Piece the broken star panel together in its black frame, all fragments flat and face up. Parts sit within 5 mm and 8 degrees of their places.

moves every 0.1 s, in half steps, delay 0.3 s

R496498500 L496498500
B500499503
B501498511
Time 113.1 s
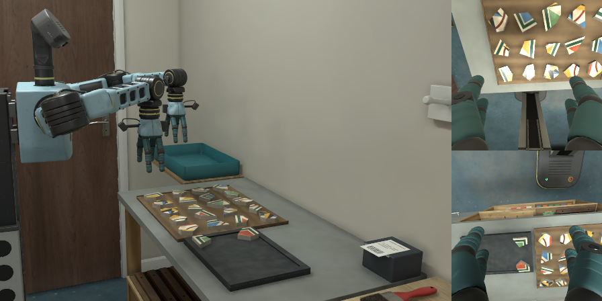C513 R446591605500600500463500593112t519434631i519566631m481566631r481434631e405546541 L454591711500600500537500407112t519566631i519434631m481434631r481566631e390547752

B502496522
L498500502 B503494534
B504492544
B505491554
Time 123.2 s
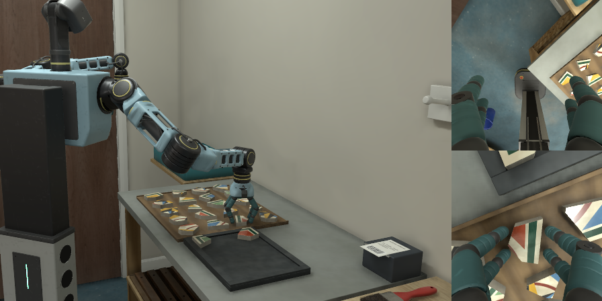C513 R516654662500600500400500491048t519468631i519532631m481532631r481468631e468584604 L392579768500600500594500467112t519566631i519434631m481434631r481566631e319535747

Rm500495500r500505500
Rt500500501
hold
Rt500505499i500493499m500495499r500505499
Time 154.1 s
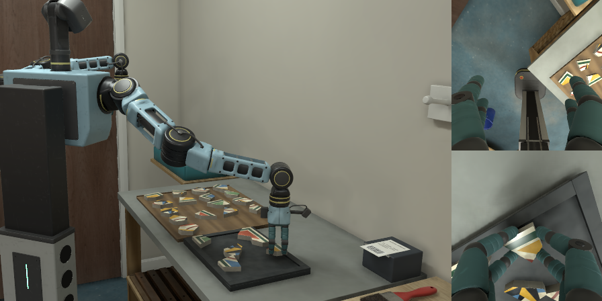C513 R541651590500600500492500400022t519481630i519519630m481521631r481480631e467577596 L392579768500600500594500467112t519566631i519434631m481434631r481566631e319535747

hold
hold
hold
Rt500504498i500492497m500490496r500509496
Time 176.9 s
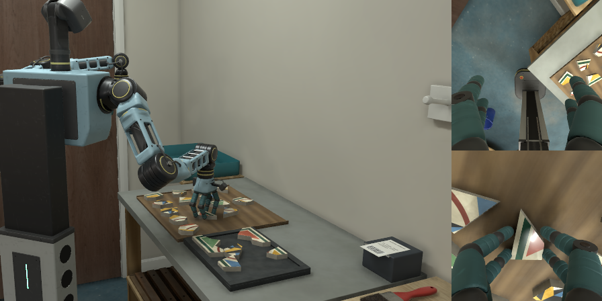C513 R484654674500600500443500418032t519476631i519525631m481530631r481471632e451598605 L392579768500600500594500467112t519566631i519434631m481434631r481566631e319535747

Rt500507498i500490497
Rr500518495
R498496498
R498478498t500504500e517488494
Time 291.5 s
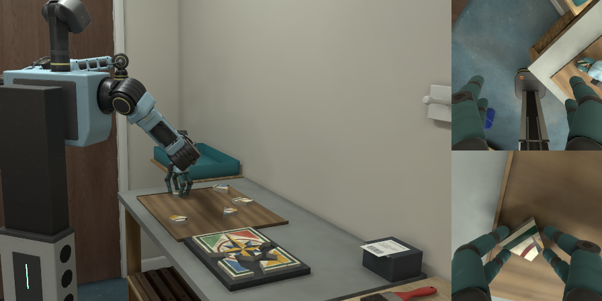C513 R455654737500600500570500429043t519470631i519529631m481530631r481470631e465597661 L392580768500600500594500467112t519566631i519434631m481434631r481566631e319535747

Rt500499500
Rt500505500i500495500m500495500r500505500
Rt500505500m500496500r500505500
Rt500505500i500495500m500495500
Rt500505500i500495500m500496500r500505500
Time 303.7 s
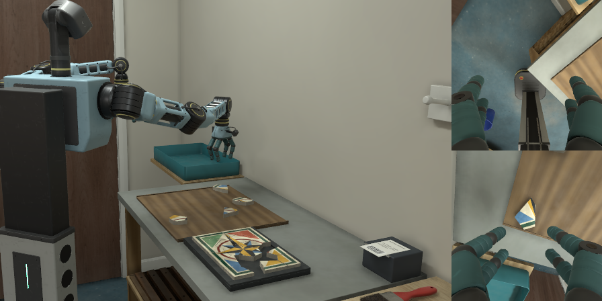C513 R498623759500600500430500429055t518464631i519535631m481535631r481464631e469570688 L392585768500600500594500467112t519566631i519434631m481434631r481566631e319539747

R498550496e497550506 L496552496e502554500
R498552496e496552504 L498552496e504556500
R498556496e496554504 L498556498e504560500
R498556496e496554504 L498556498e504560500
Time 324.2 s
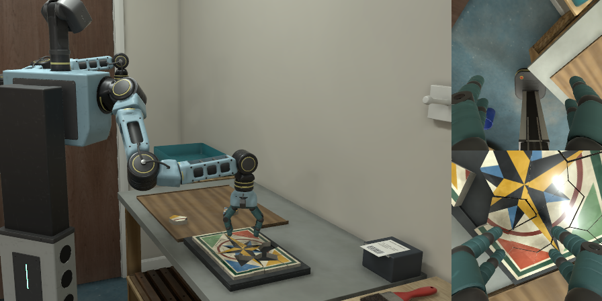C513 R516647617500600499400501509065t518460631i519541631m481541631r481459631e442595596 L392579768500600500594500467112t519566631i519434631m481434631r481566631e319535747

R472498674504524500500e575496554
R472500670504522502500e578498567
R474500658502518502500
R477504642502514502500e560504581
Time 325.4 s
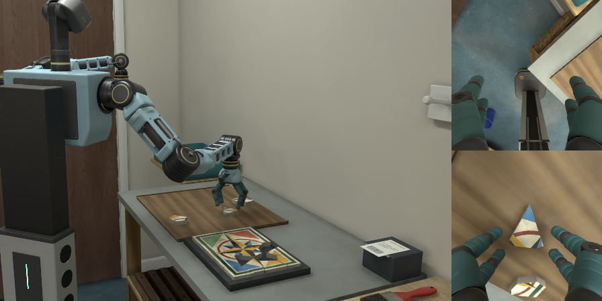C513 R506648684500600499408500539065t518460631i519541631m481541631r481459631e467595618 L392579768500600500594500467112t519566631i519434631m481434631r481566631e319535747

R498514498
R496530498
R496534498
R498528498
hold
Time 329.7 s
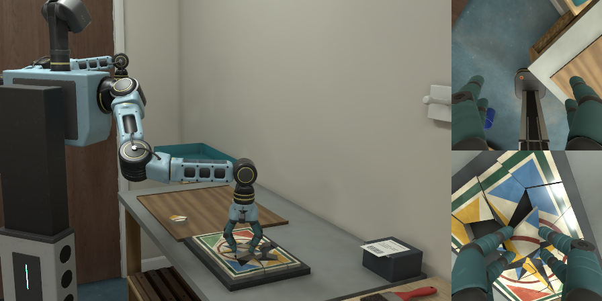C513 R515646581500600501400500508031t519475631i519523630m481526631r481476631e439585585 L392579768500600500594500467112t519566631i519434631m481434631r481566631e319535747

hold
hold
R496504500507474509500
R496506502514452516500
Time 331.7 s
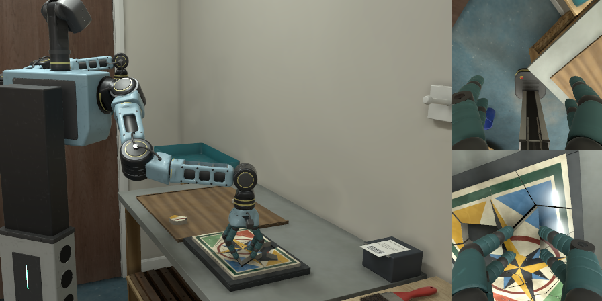C513 R515649578500600500401500483031t519475631i519523630m481526631r481476631e439584585 L392579768500600500594500467112t519566631i519434631m481434631r481566631e319535747

Ri502486496m502488497r502509498
R498500498i502486496m502488497r502509498
R500502498i502486496m502488497r502509498
R500506498i502486496m502488497r502509498
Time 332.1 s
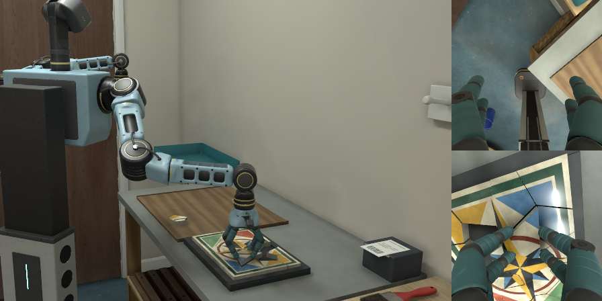C513 R515649578500600500401500483031t519475631i519523630m481526631r481476631e439584585 L392579768500600500594500467112t519566631i519434631m481434631r481566631e319535747

R498508498i502486496m502488497r502509498
Ri502486496m502488497r502509498
R496504498i502486496m502488497r502509498
Ri502486496m502488497r502509498
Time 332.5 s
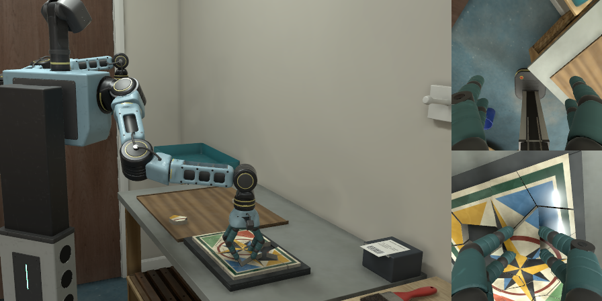C513 R515649578500600500401500483031t519475631i519523630m481526631r481476631e439584585 L392579768500600500594500467112t519566631i519434631m481434631r481566631e319535747

Ri502486496m502488497r502509498
Ri502486496m502488497r502509498
Ri502486495m502488497r502509497
Ri502486495m502488497r502509497
Rt499508498i501489497m501491498r501507498
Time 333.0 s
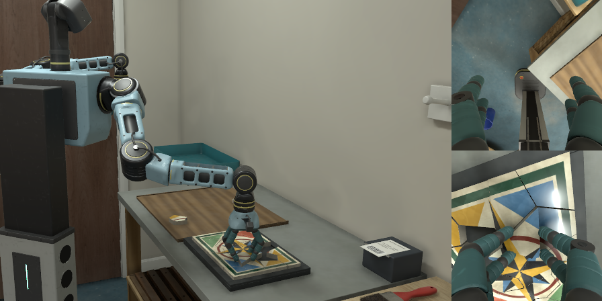C513 R515650578500600500401500483031t519475631i519523630m481526631r481476630e439585585 L392579768500600500594500467112t519566631i519434631m481434631r481566631e319535747

Rt500503499i500496499m500497499r500502499
R498496498t500499500i500501500m500501500r500499500
R498494498t500497500i500503500m500503500r500497500
R498492502t500495500i500505500m500505500r500495500e500504502
R498486514500498500500t499487500i500515500m500513500r500486500e498506502
R498482534500494500500m500509500
R501482572500488500500t500493500i500509500r500492500
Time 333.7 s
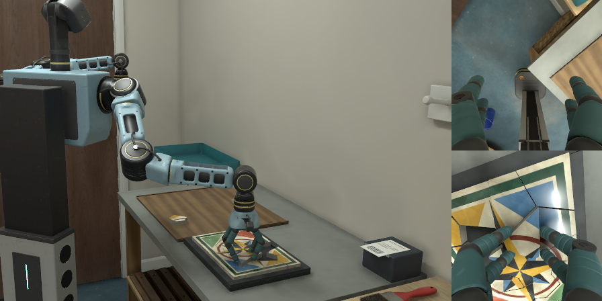C513 R515650578500600500401500483036t519473631i519525631m481528631r481474630e439585585 L392579768500600500594500467112t519566631i519434631m481434631r481566631e319535747

R503486608500482500500
R503492643500476500500e515520520
R503496665500470500500
R503498675502464500500
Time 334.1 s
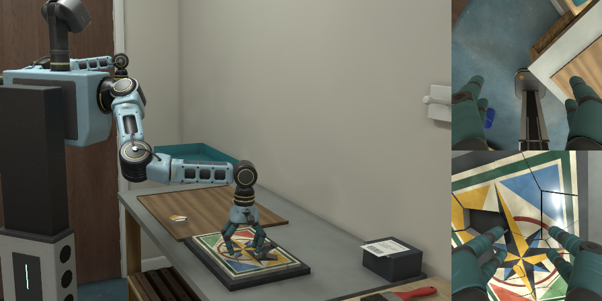C513 R515647585500600500402500479060t519461631i519537631m481537631r481462631e439585586 L392579768500600500594500467112t519566631i519434631m481434631r481566631e319535747

R503498679502460500500
R503498679502458500500e560516543
R503498679502458500500e571516552
R503498679502458502500e576514562
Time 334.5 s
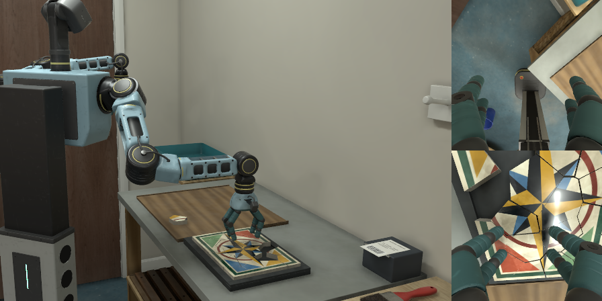C513 R516647612500600499407500462060t519462631i519537631m481537631r481462631e442589589 L392579768500600500594500467112t519566631i519434631m481434631r481566631e319535747

R503498679502458502500e583508571
R503496677502458500500e584502583
R503496677502458500500e584498593
R503496677502458500500e581494607
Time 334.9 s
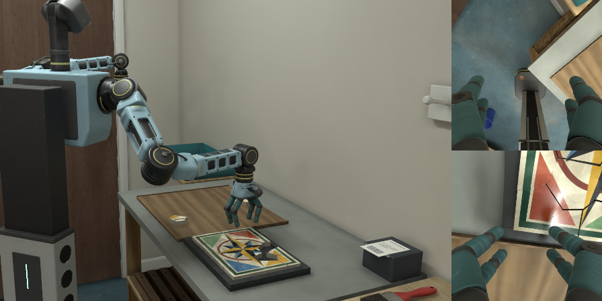C513 R517647643500600499419499441060t519462631i519537631m481537631r481462631e453591597 L392579768500600500594500467112t519566631i519434631m481434631r481566631e319535747

R505496677502458500500e573494620
R507496676504460500500e560494634
R507496674504462500500e543496646
R506498666504468500500e526496650
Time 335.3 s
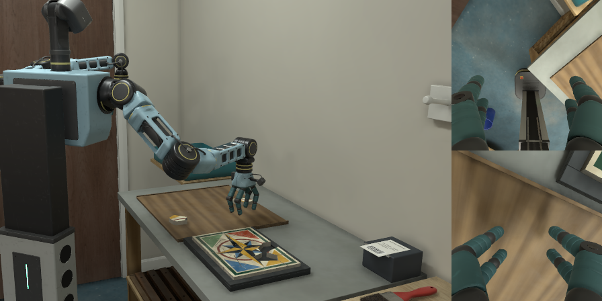C513 R518647673499600499436499423060t519462631i519537631m481537631r481462631e467591612 L392579768500600500594500467112t519566631i519434631m481434631r481566631e319535747

R504500651502474498500e509492646
R502500617502482498500e500490619
R499500581502488498500
R499498542
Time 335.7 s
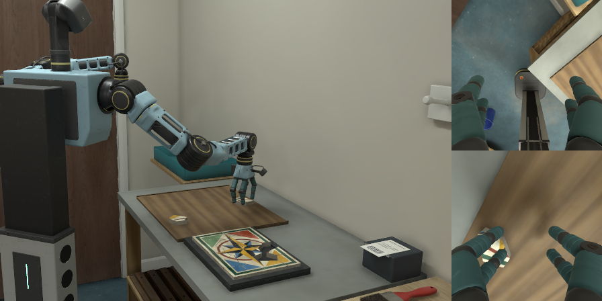C513 R520648701499600499453499412060t519462631i519537631m481537631r481462631e476590636 L392579768500600500594500467112t519566631i519434631m481434631r481566631e319535747

R498498516502496498500
hold
hold
hold
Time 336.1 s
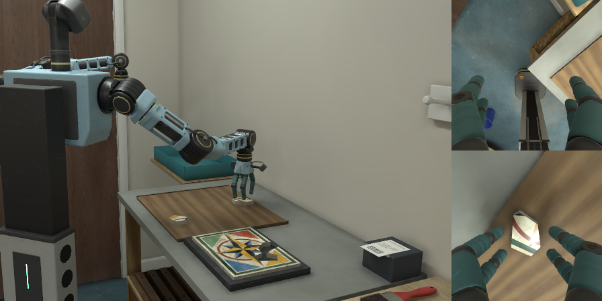C513 R520648715499600499460499409060t519462631i519537631m481537631r481462631e476589652 L392579769500600500594500467112t519566631i519434631m481434631r481566631e319535747

hold
R498514498
R500530498
R500534498
R498528498
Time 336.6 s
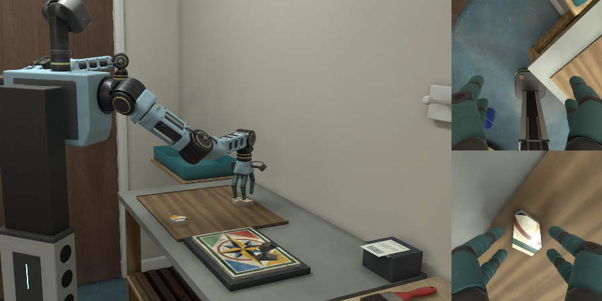C513 R520648715500600499460499408060t519462631i519537631m481537631r481462631e476589652 L392579768500600500594500467112t519566631i519434631m481434631r481566631e319535747

hold
R496506498
hold
hold
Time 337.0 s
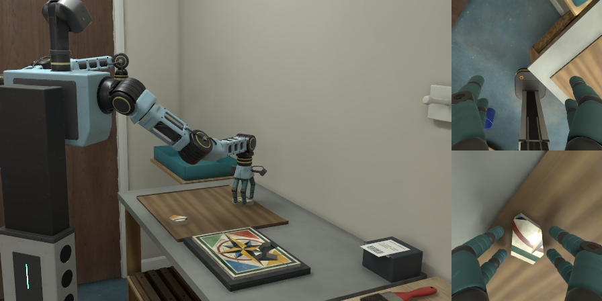C513 R521653715500600499460499408060t519462631i519537631m481537631r481462631e475589654 L392579768500600500594500467112t519566631i519434631m481434631r481566631e319535747

hold
Rt500512500i500488500m500488500r500512500
hold
Rt500512500i500488500m500488500r500512500
Rt500499500i500499500m500498500r500502500
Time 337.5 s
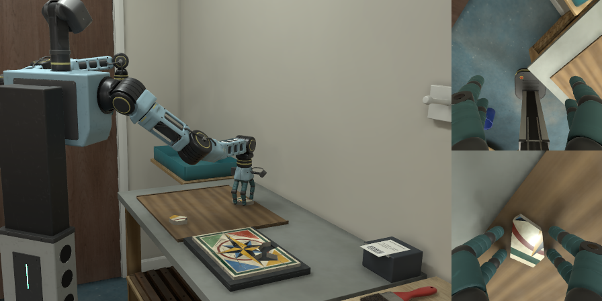C513 R520654715500600499460500408059t519462631i519537631m481537631r481463631e475590654 L392579768500600500594500467112t519566631i519434631m481434631r481566631e319535747

Rt500500499i500496499m500492498r500508498
Rt500504498i500490497m500486497r500514497
R498486498t500507498i500488497m500484496r500516496
R498466498
R499452490502504500500i500491498
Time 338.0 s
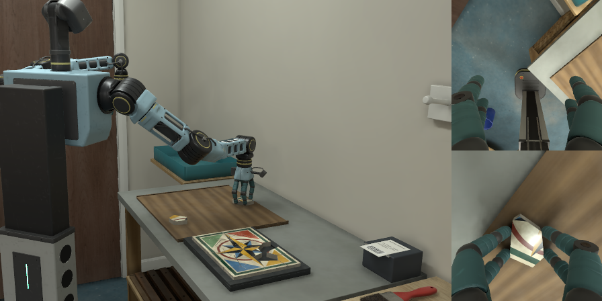C513 R520654715500600499460500408040t519471631i519528631m481532631r481468631e475590654 L392579768500600500594500467112t519566631i519434631m481434631r481566631e319535747

R499452476502512500500t500504499
R504462447500524500500
R508474412500540500500e501508427
R512484378500554502500
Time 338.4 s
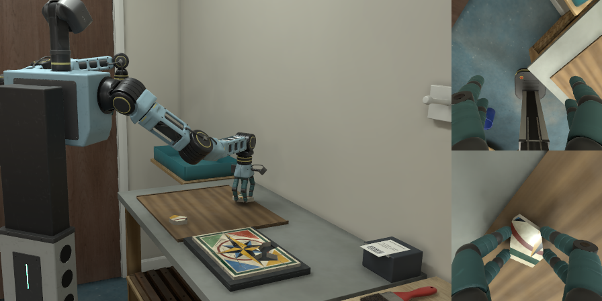C513 R520651715500600500460500408036t519473630i519525630m481530631r481469631e476589652 L392579768500600500594500467112t519566631i519434631m481434631r481566631e319535747

R515492351500564502500
R517496335498570502500e480504380
R518496329498572500500e466506385
R520498326498572500500e456508399
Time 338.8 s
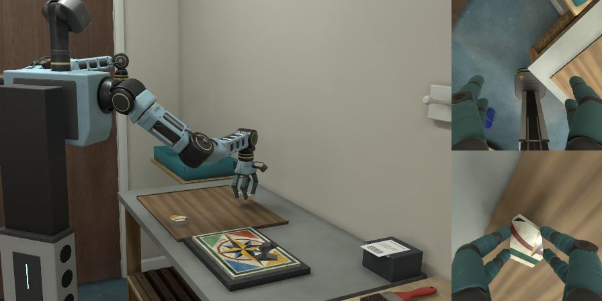C513 R522646703500600501443501418036t519473630i519525630m481530631r481469631e477590640 L392579768500600500594500467112t519566631i519434631m481434631r481566631e319535747

R520498326498572500500e451508409
R519500324498574500500e448508422
R519500324496574500500e450508433
R517500325496574500500e451506445
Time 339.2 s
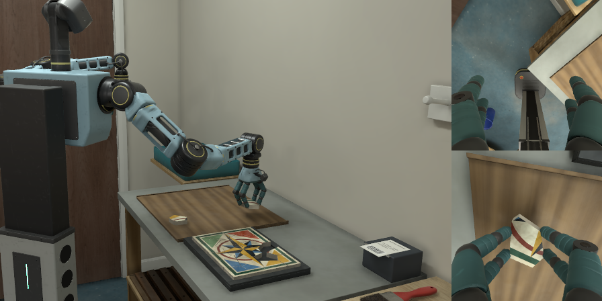C513 R525645675500600501415501448036t519473630i519525630m481530631r481469631e471591619 L392579768500600500594500467112t519566631i519434631m481434631r481566631e319535747

R517500325496572500500
R517500325498572500500
R517502325498572500500
R516504333498572500500
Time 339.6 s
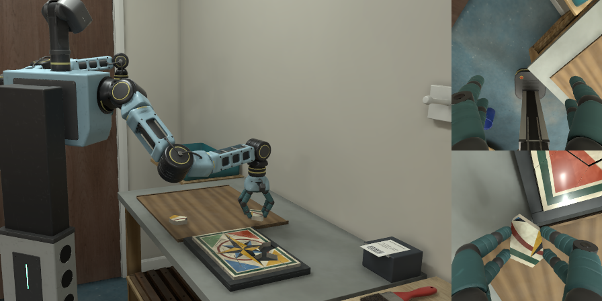C513 R529645646500600501401500488036t519473630i519525630m481530631r481469631e462592607 L392579768500600500594500467112t519566631i519434631m481434631r481566631e319535747

R514510345498568500500
R511512372498558500500
R507512407498544500500e504496500
R503508443498528500500
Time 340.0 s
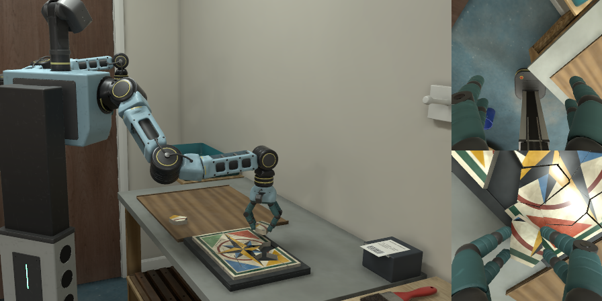C513 R532645618500600501404500529036t519473630i519525630m481530631r481469631e457591600 L392579768500600500594500467112t519566631i519434631m481434631r481566631e319535747

R499506472
hold
hold
hold
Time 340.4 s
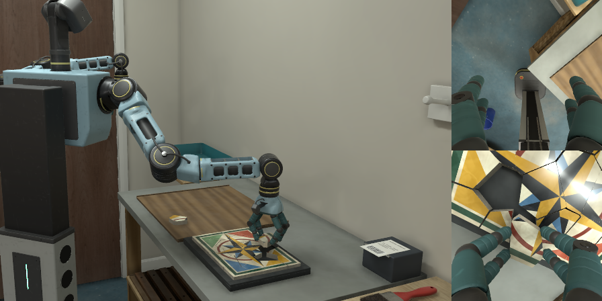C513 R534647600500600501416499555036t519473630i519525630m481530631r481469631e457590599 L392579768500600500594500467112t519566631i519434631m481434631r481566631e319535747

hold
hold
hold
R498500500
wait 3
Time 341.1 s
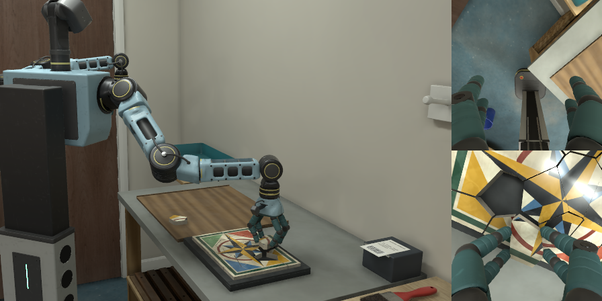C513 R534647598500600500418500557036t519473630i519525630m481530631r481469631e457590599 L392579768500600500594500467112t519566631i519434631m481434631r481566631e319535747

R496502496507500507500
R493504493516500516500
R495508493
R498508496509500509500
R502506496
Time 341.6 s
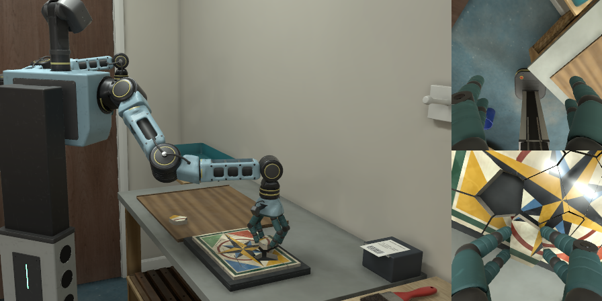C513 R534648599499600501418499557036t519473630i519525630m481530631r481469631e458590599 L392579768500600500594500467112t519566631i519434631m481434631r481566631e319535747

R503500494
hold
hold
R496496498
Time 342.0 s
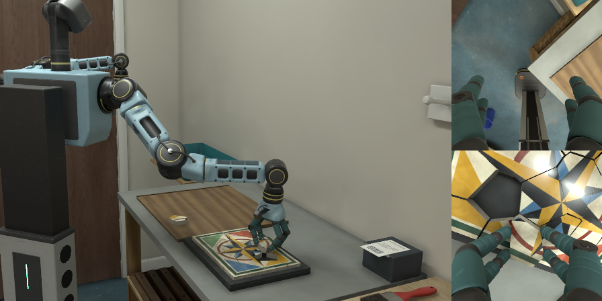C513 R534649598492599508418489556036t519473630i519525630m481530631r481469631e462588601 L392579768500600500594500467112t519566631i519434631m481434631r481566631e319535747

R494492501498500498500
R492492503491500491500
R493494505486500484500
R493496505486500486500
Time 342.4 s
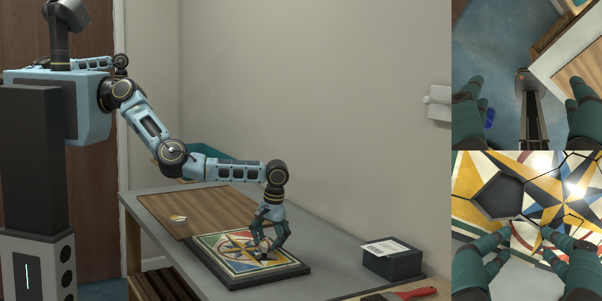C513 R534649597492599507418489556036t519473630i519525630m481530631r481469631e463587601 L392579768500600500594500467112t519566631i519434631m481434631r481566631e319535747

R494498501493500491500
hold
R498500498
hold
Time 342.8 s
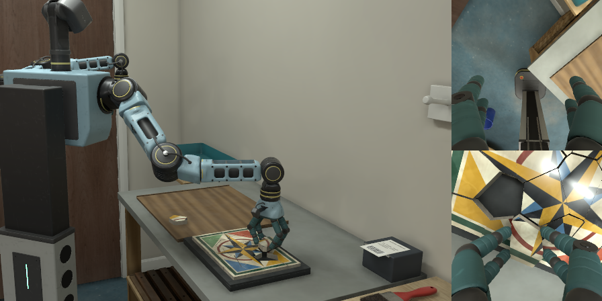C513 R534649598499600501418498557036t519473630i519525630m481530631r481469631e458590599 L392579768500600500594500467112t519566631i519434631m481434631r481566631e319535747

hold
R500496500
R500496502
R502498502
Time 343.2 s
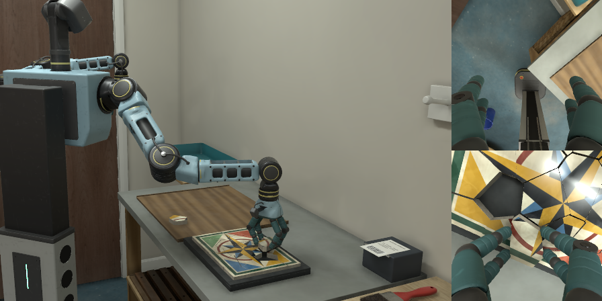C513 R534649598500600500418500557036t519473630i519525630m481530631r481469631e457590599 L392579768500600500594500467112t519566631i519434631m481434631r481566631e319535747

R500502502
R498506500
R498506498
R496506496
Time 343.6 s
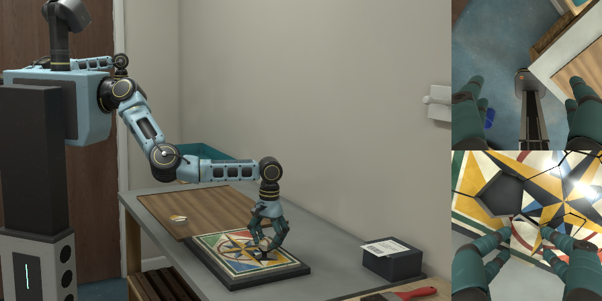C513 R534649598500600500418500557036t519473630i519525630m481530631r481469631e457590599 L392579768500600500594500467112t519566631i519434631m481434631r481566631e319535747

R493502495
hold
R496498496
hold
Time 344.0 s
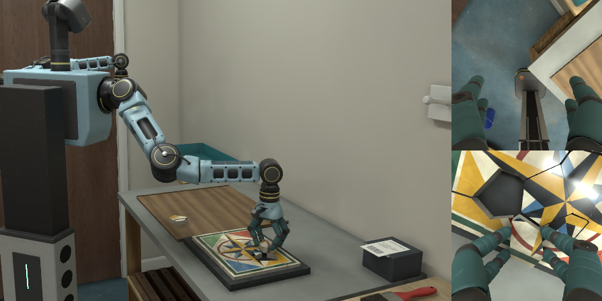C513 R534650598500600500418500557036t519473630i519525630m481530631r481469631e458590599 L392579768500600500594500467112t519566631i519434631m481434631r481566631e319535747

hold
Rt500502500i500496499m500492499r500508499
Rt500499500i500499500m500499500r500499500
R498494498t500498500i500502500m500502500r500498500
R496492500500498500500t500496500i500504500m500504500r500496500
R487486508500490500500t500496500i500505500m500505500r500496500
R474484519500480500500t500496500i500506500m500503500r500497500
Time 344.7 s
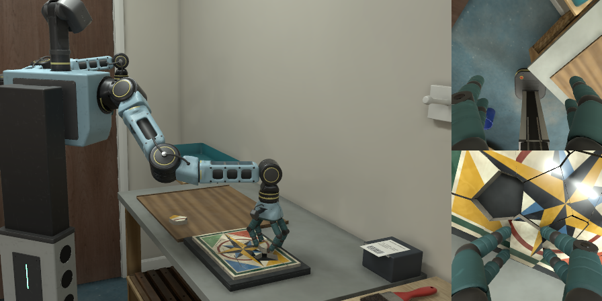C513 R534650598500600500418500557037t519472630i519526630m481531631r481468631e457590599 L392579768500600500594500467112t519566631i519434631m481434631r481566631e319535747

R450484538500460500500t500497500i500506500r500501500
R426488559500442500500t500497501i500504501r500501500e437520479
R403494580500428500500i500503501e423522477
R385496596500420500500e417518476
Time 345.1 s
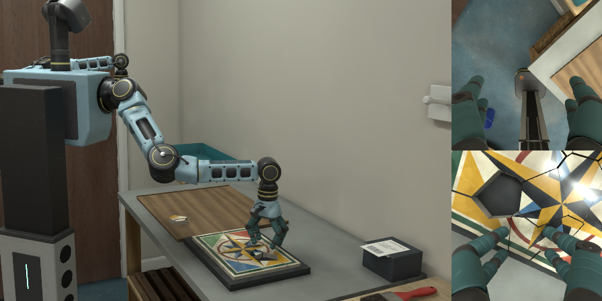C513 R532648599500600500415500553046t519468630i519530630m481535631r481464631e456590598 L392579768500600500594500467112t519566631i519434631m481434631r481566631e319535747

R377498603502416502500e419508475
R374498608502416502500
R374500606502416504500
R372500608502416504500
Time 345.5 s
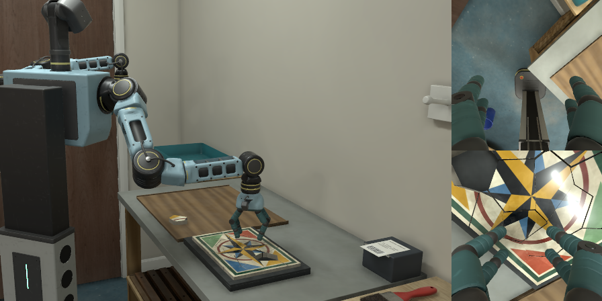C513 R519647611501600499402501518053t519465631i519535631m481535631r481464631e443593594 L392579768500600500594500467112t519566631i519434631m481434631r481566631e319535747

R372500606502416504500
R372500608502416502500
R372500606502418502500e493488489
R374500606502418502500e509492495
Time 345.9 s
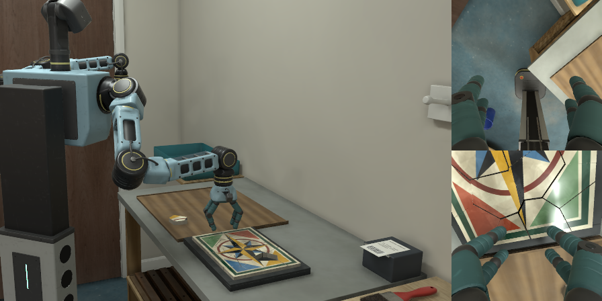C513 R498647629501600499405500470054t519465631i519535631m481535631r481464631e432592590 L392579768500600500594500467112t519566631i519434631m481434631r481566631e319535747

R383502597502418504500e526496501
R397504585502422504500
R423506564502438502500
R447506543502456502500
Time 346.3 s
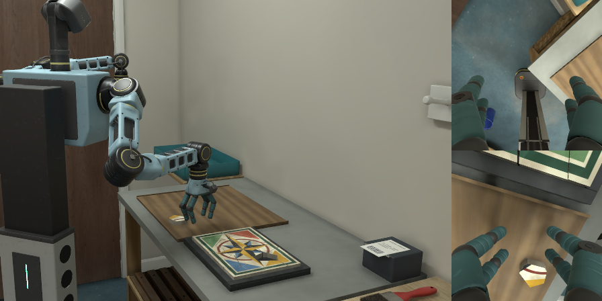C513 R477647647501600499430500429054t519465631i519535631m481535631r481464631e430590587 L392579768500600500594500467112t519566631i519434631m481434631r481566631e319535747

R470504522502476502500
hold
hold
hold
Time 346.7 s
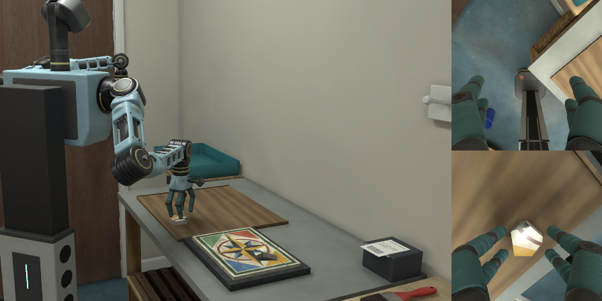C513 R463648660501600500462500408054t519465631i519535631m481535631r481464631e436590588 L392579768500600500594500467112t519566631i519434631m481434631r481566631e319535747

hold
R498516500500498500500
R498530500
R498536500
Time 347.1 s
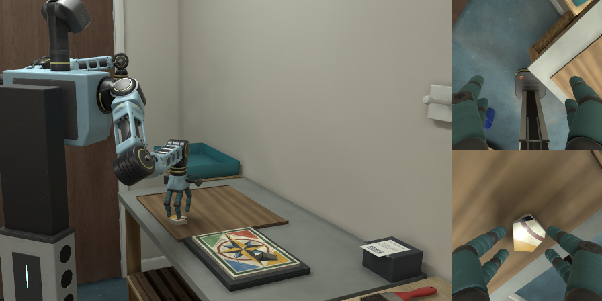C513 R461648661500600500466500406054t519465631i519535631m481535631r481464631e437590588 L392579768500600500594500467112t519566631i519434631m481434631r481566631e319535747

R500528498
hold
R498506498
hold
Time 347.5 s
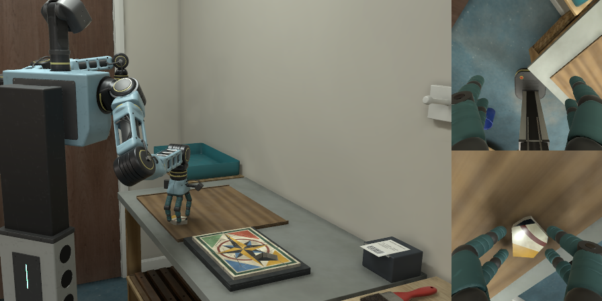C513 R461653661500600500467500406054t519465631i519535631m481535631r481464631e437590589 L392579768500600500594500467112t519566631i519434631m481434631r481566631e319535747

hold
hold
Rt500505500i500495500m500495500r500510500
hold
Rt500505500i500495500m500495500r500505500
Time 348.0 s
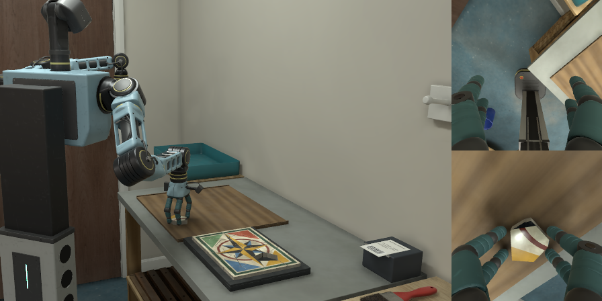C513 R461654661500600500467500406054t519465631i519535631m481535631r481464631e437590589 L392579768500600500594500467112t519566631i519434631m481434631r481566631e319535747

Rt500505500i500495500m500495500r500504500
Rt500505500i500499500m500495500r500501500
Rt500501500i500498500m500499500r500502500
Rt500504499i500492498m500493499r500509498
